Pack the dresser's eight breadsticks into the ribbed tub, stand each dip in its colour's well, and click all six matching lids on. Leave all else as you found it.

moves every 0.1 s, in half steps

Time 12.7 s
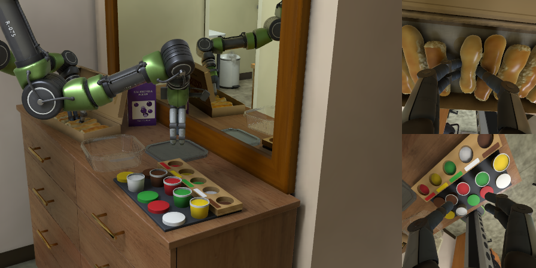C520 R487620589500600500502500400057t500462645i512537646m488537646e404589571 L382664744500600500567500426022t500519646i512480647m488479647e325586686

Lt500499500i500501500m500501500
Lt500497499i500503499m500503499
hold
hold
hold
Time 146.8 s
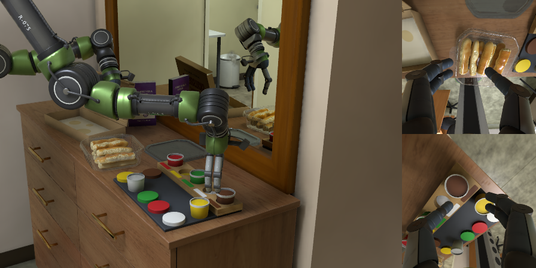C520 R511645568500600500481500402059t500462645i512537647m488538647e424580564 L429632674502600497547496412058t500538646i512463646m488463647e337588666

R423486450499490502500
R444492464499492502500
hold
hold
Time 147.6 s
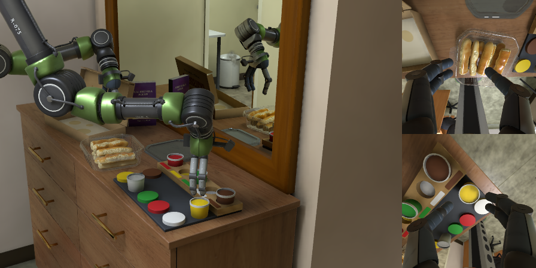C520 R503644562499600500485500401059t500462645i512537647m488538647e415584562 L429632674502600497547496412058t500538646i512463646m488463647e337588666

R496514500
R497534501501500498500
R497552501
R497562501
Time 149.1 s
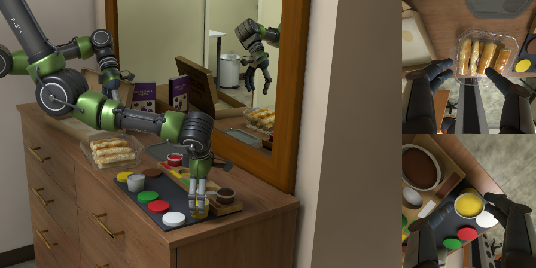C520 R502658562500600500485500401052t500465645i512534647m488535646e417583562 L429632674502600497547496412058t500538646i512463646m488463647e337588666

Rt500505500i500495500m500495500
Rt500504500i500495500m500495500
Rt500500501i500499500m500499500
Rt500503500i500498500m500498500
Rt500507498i500496499m500496499
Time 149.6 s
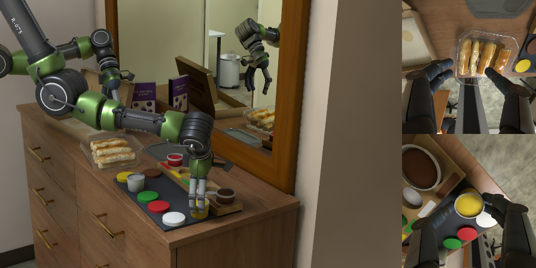C520 R502658562500600500485500401045t500468646i512531647m488531646e417583562 L429632674502600497547496412058t500538646i512463646m488463647e337588666

Rt500509498i500494499m500495499
Rm500494499
R497490501t500508499i500492499m500493499
R497476501m500492499
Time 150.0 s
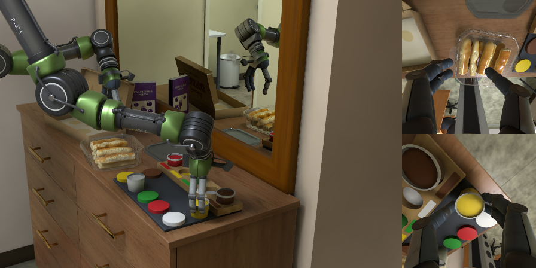C520 R502657562500600500485500401043t500470645i512530647m488530646e416583562 L429632674502600497547496412058t500538646i512463646m488463647e337588666

R495450504
R494422510t500508498m500493499
R491416536500502500500
R486436579500506500500
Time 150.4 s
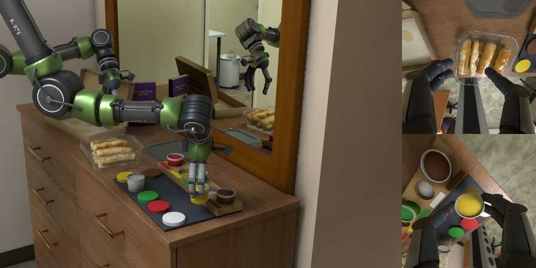C520 R502646565500600500484500401042t500470645i512529647m488530647e414585563 L429632673502600497547496412058t500538646i512463646m488463647e337588666

R479464615502510501500
R476484638502512501500
R474492644500512500500
R474496644500512500500
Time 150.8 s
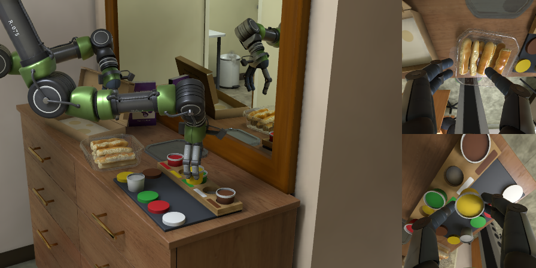C520 R498643587500600500478500402042t500470645i512529647m488530647e408587569 L429632674502600497547496412058t500538646i512463646m488463647e337588666

R474496644501512498500
R474498644501512498500
R475504642503512499500
R475516635502512501500
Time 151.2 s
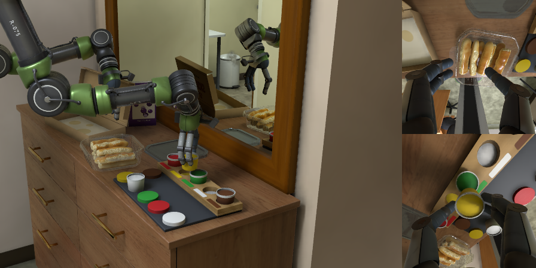C520 R494644611500600500471500404042t500470645i512529647m488530647e405588576 L429632673502600497547496412058t500538646i512463646m488463647e337588666

R480534610502510501500
R485554567
R492562530
R496556507
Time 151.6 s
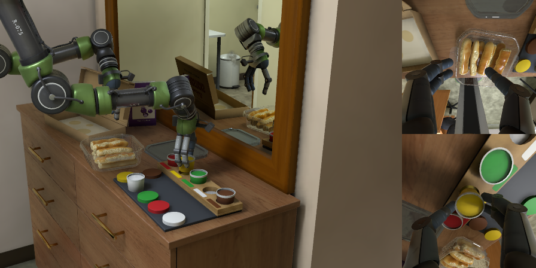C520 R492653622499600500468500405042t500470645i512529647m488530647e405588579 L429632674502600497547496412058t500538646i512463647m488463647e337588666

R498538499501500498500
R498520499
hold
hold
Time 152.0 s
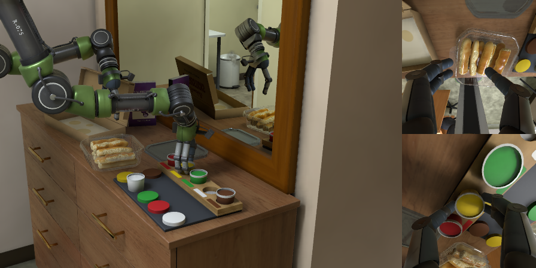C520 R492656622500600500468500405042t500470645i512529647m488530647e405588579 L429632673502600497547496412058t500538646i512463646m488463647e337588666

hold
Rt500506499i500495499m500495499
Rt500502500i500498500m500498500
Rt500499500i500501500m500501500
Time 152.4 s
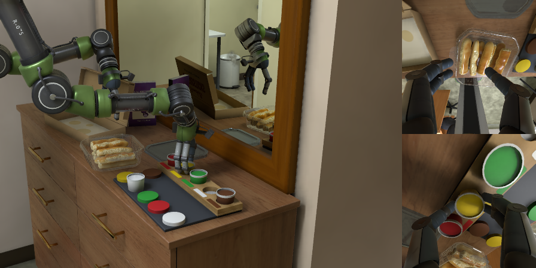C520 R492656622500600500468500405044t500469645i512530647m488530647e405588580 L429632674502600497547496412058t500538646i512463647m488463647e337588666

Rt500498500i500502500m500502500
Rt500497500i500503500m500503500
Rt500496500i500504500m500504500
Rt500494500i500506500m500506500
hold
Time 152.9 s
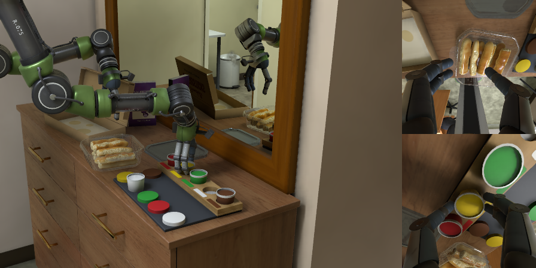C520 R492656622500600500468500405053t500464645i512534647m488535647e405588579 L429632674502600497547496412058t500538646i512463647m488463647e337588666

hold
hold
R496494500
R496468500
R490440494
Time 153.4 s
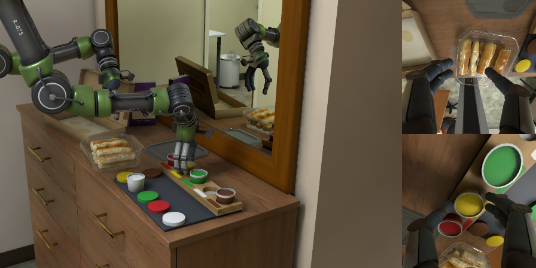C520 R492656622500600500468500405058t500462645i512537647m488537647e405588579 L429632674502600497547496412058t500538646i512463646m488463647e337588666

R460428478
R423438457
R390460438
R374476430
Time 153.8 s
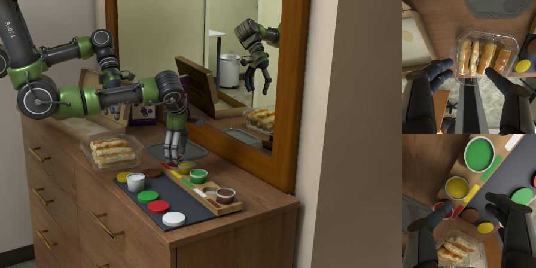C520 R483645617500600501468501405059t500462645i512537647m488537647e394591576 L429632674502600497547496412058t500538646i512463646m488463647e337588666

R370486425
R374492427
R389494436
R409496449
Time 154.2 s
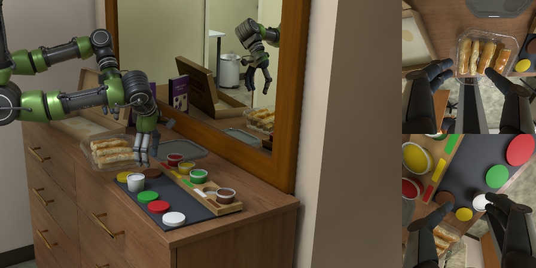C520 R463644604500600501468501405059t500462645i512537647m488537647e373593570 L429632673502600497547496412058t500538646i512463646m488463647e337588666

R441496470
hold
hold
hold
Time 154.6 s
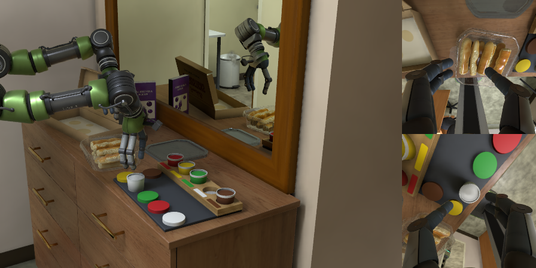C520 R456643600500600501468501405059t500462645i512537647m488537647e365593569 L429632674502600497547496412058t500538646i512463646m488463647e337587666

hold
hold
R497516498
R497534498
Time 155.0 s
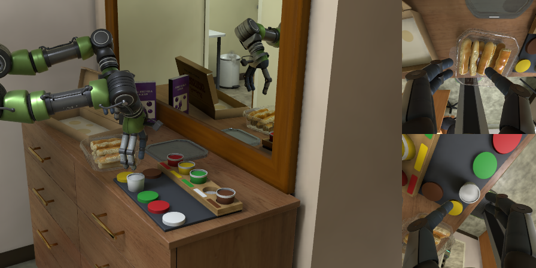C520 R456644600500600500468500405059t500462645i512537647m488537647e365593569 L429632674502600497547496412058t500538646i512463646m488463647e337588666

R497556498
R498566499
R498564499
R498552499
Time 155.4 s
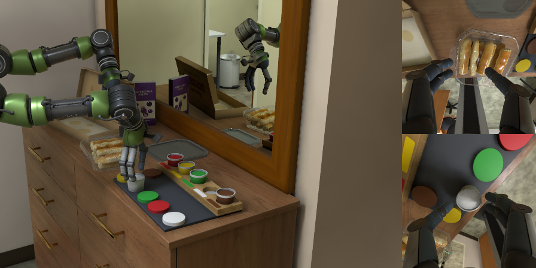C520 R456654600500600500468500405059t500462645i512537647m488537647e365593569 L429632674502600497547496412058t500538646i512463646m488463647e337588666

R498532499
R498514499499500497500
hold
hold
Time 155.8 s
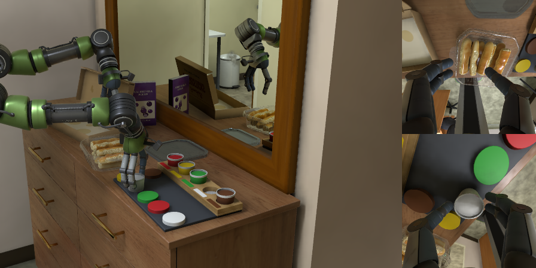C520 R456658600500600500468500405059t500462645i512537647m488537647e365593569 L429632674502600497547496412058t500538646i512463646m488463647e337588666

hold
Rt500504500i500496500m500496500
Rt500505500i500495500m500495500
Rt500505500i500495500m500495500
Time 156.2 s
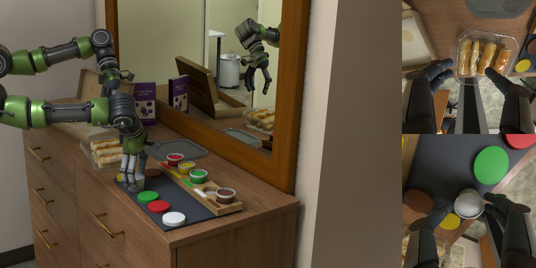C520 R456658600501600500468500405052t500465645i512534647m488534647e365593569 L429632674502600497547496412058t500538646i512463646m488463647e337588666

Rt500505500i500495500m500495500
Rt500505500i500495500m500495500
Rt500502500i500498500m500498500
Rt500505499i500496499m500496499
Rt500508498i500494498m500494498
R497496501t500508498
R497484501t500509498i500493499m500493499
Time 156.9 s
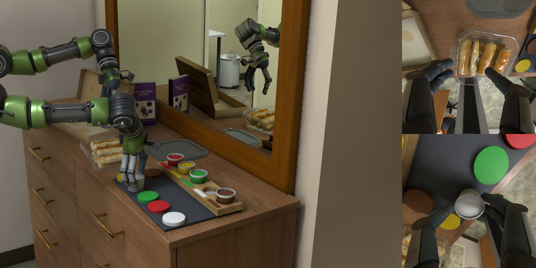C520 R456658600501600500468500405043t500469645i512530646m488530646e365593569 L429632674502600497547496412058t500538646i512463646m488463647e337588666

R499468502
R503440499
R513422498m500493499
R547426490
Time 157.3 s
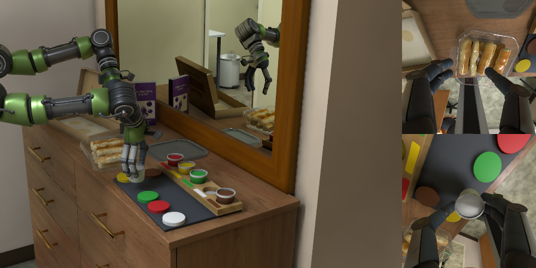C520 R457648600501600500468500405043t500470645i512529647m488530646e365593569 L429632674502600497547496412058t500538646i512463647m488463647e337588666

R585446483
R617470476
R632486473
R635496472
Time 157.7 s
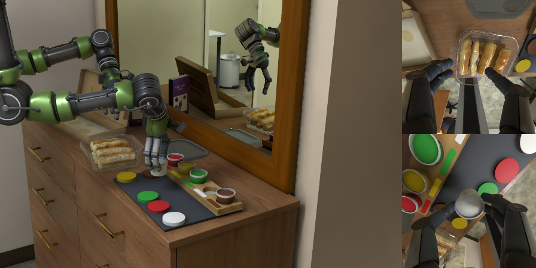C520 R476644597500600500468500405043t500470645i512529647m488530646e381593571 L429632674502600497547496412058t500538646i512463646m488463647e337588666

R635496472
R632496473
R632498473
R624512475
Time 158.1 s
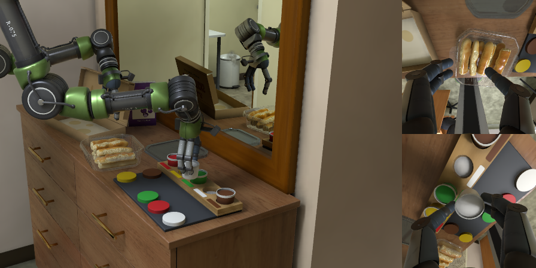C520 R498644592500600500468500405043t500470645i512529647m488530646e403589572 L429632674502600497547496412058t500538646i512463646m488463647e337588666

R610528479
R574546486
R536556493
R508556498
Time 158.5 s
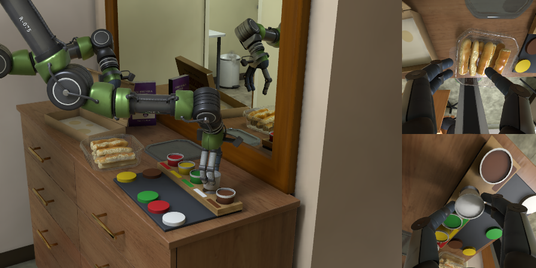C520 R511652590500600500468500405041t500470645i512528646m488530647e419583571 L429632674502600497547496412058t500538646i512463646m488463647e337588666

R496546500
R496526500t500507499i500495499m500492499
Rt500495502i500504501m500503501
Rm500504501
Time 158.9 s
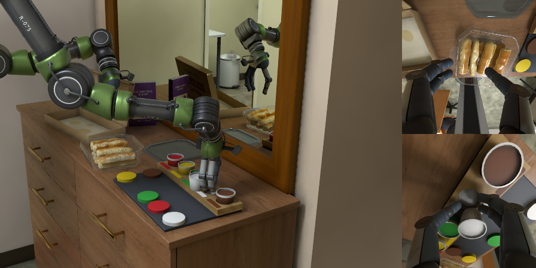C520 R511657590500600500468500405032t500475645i512525646m488525646e420582571 L429632674502600497547496412058t500538646i512463646m488463647e337588666

hold
hold
Rt500498500i500502500m500502500
Rt500490500i500510500m500510500
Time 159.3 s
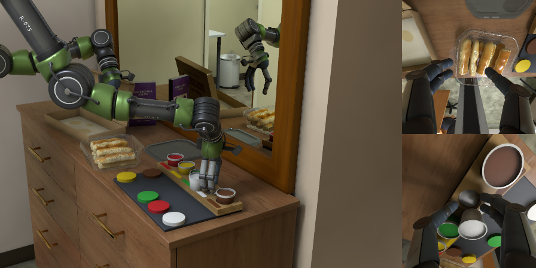C520 R511657590500600500468500405041t500470646i512528647m488528647e420582571 L429632674502600497547496412058t500538646i512463646m488463647e337588666

Rt500490500m500510500
hold
hold
hold
hold
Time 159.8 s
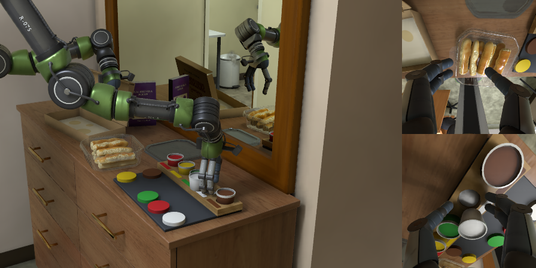C520 R511657590500600500468500405058t500462646i512537647m488537646e420582571 L429632674502600497547496412058t500538646i512463646m488463647e337588666

R497480501
R497454501
R493432501500506500500
R487426502500512500500
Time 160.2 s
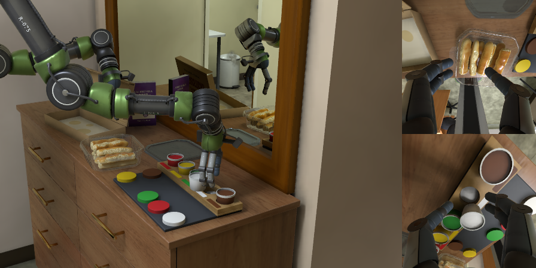C520 R511650590501600500467500406058t500461646i512537647m488537646e419583571 L429632674502600497547496412058t500538646i512463646m488463647e337588666

R482442504500524500500
R481464505500532500500
R477482508500540500500
R477492508500544500500
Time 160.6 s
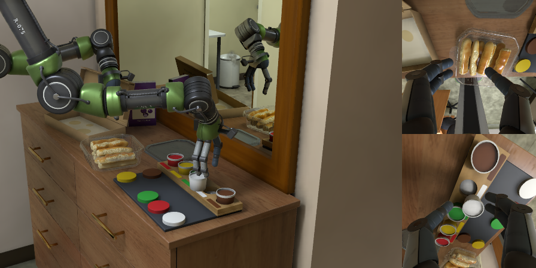C520 R508644591501600500450500413058t500461646i512537647m488537646e413585572 L429632674502600497547496412058t500538646i512463646m488463647e337588666

R475496509500544500500
R475498509500544500500
R473498508500544500500
R473498508500544500500
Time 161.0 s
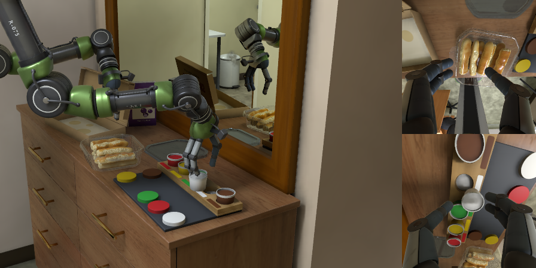C520 R504644592500600500430500429058t500461646i512537647m488537646e406588573 L429632674502600497547496412058t500538646i512463646m488463647e337588666

R476498507500540500500
R481498505500534500500
R487498502500522500500
R492498502
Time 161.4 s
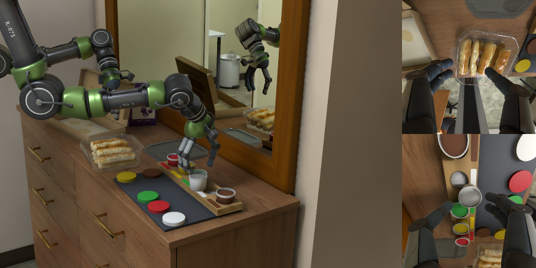C520 R502644593500600500418500443058t500461646i512537647m488537646e401590573 L429632674502600497547496412058t500538646i512463646m488463647e337588666

hold
hold
hold
R496518500
R497536498
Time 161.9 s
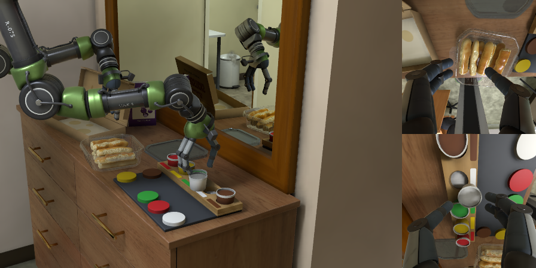C520 R501645593500600500418500443058t500461646i512537647m488537646e401590573 L429632674502600497547496412058t500538646i512463646m488463647e337588666

R497550498
R498546499
R498532499
R497516501
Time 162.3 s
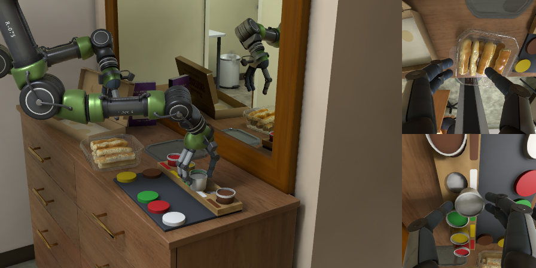C520 R501653593500600500418500443058t500461646i512537647m488537646e401590573 L429632674502600497547496412058t500538646i512463646m488463647e337588666

hold
hold
hold
R497498501500502500500t500505500i500495500m500495500
hold
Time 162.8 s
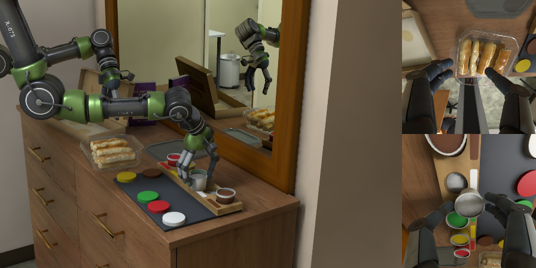C520 R501653593500600500418500443054t500464646i512535647m488535647e401590573 L429632674502600497547496412058t500538646i512463647m488463647e337588666

Rt500505500i500495500m500495500
Rt500505500i500495500m500495500
Rt500505500i500495500m500495500
Rt500503499i500497499m500498499
Rt500506499i500496499m500496499
Rt500509498i500494499m500494499
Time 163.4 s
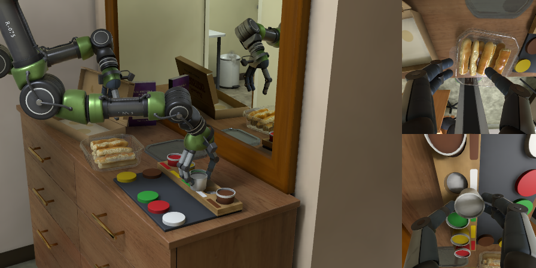C520 R501653593500600500417500444044t500469645i512530646m488530646e401590573 L429632674502600497547496412058t500538646i512463646m488463647e337588666

R497492501i500494499
R497482501t500508498i500492499m500493499
R501472498500496500500
R509468496501488498500m500493499
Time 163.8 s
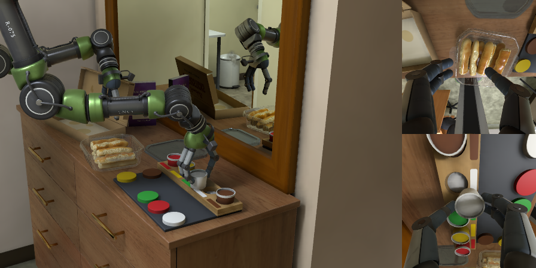C520 R501651593500600500418500443042t500470645i512529647m488530646e401590573 L429632674502600497547496412058t500538646i512463646m488463647e337588666

R520472493501478498500
R533482491500468500500
R539494488500464500500
R542504487500462500500
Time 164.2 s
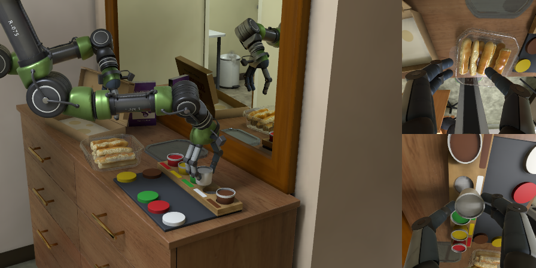C520 R506648592500600500427500432042t500470645i512529647m488529646e407588573 L429632674502600497547496412058t500538646i512463646m488463647e337588666

R533518491500468500500
R519532495
R506540497
R498540499
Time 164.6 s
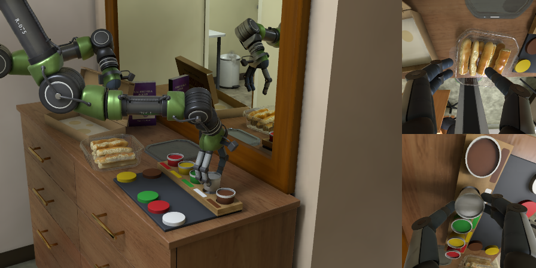C520 R511653590500600500437500422042t500470645i512529647m488529646e414585572 L429632674502600497547496412058t500538646i512463646m488463647e337588666

R496530500
hold
hold
hold
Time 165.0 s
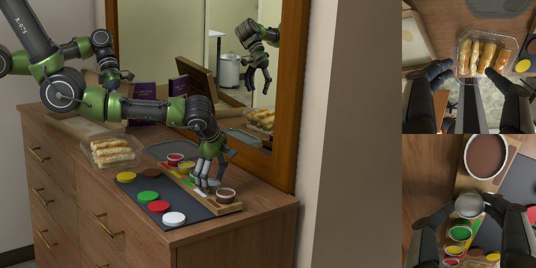C520 R511657590500600500437500422042t500470645i512529647m488529646e415585572 L429632674502600497547496412058t500538646i512463646m488463647e337588666

hold
Rt500504499i500496499m500497499
Rt500499500i500499500m500499500
Rt500499500i500502500m500502500
Rt500498500i500503500m500503500
R497498501t500497500i500504500m500504500
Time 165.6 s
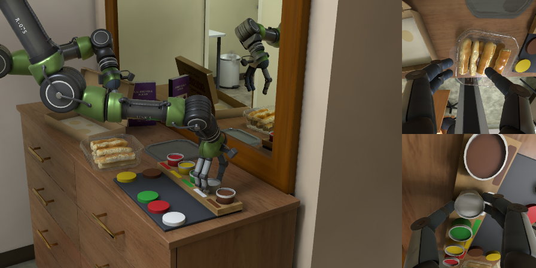C520 R511657590500600500437500422046t500468645i512531647m488531646e415585572 L429632674502600497547496412058t500538646i512463646m488463647e337588666

Rt500492500i500508500m500508500
Rt500491500i500509500m500509500
hold
hold
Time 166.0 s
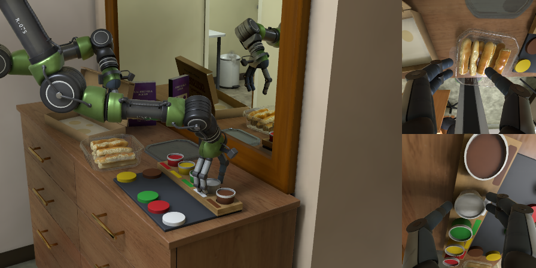C520 R511657590500600500437500422063t500460645i512539647m488540646e415585572 L429632674502600497547496412058t500538646i512463646m488463647e337588666

hold
R496482500
R496454500
R476436489
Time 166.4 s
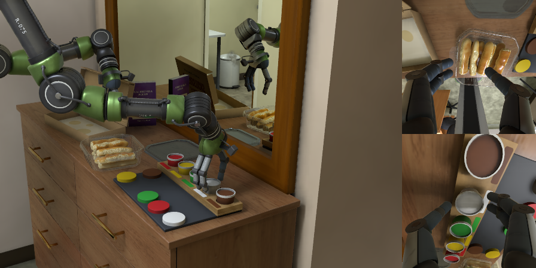C520 R511653590500600500437500422065t500458645i512541647m488541646e414585572 L429632674502600497547496412058t500538646i512463646m488463647e337588666

R441436470
R404458451499500502500
R381478438
R371494435496500503500
